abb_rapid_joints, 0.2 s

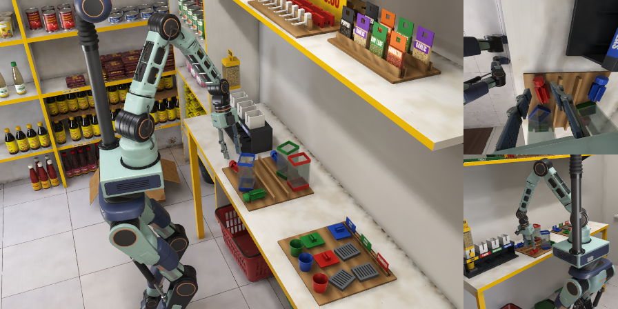R joints -43 28 -17 124 -16 31 109, 406 116 87, 11 -25 -96, 92 39 0, 50. Torso joints 369. Base. Camera 46 -1568 1226, 17 81 -56, 97 -23 -3
MoveAbsJ [-43.3,28.4,-17.1,124.2,-15.5,30.7,108.7], vmax, fine, tool0;
g_MoveTo 50.0;
Set_torso [369.3];
Set_base [0.0,0.0,0.0];

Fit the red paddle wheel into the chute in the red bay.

MoveAbsJ [-42.5,30.0,-16.4,124.3,-14.6,29.0,108.4], vmax, fine, tool0;
Set_base [0.1,0.0,0.0];
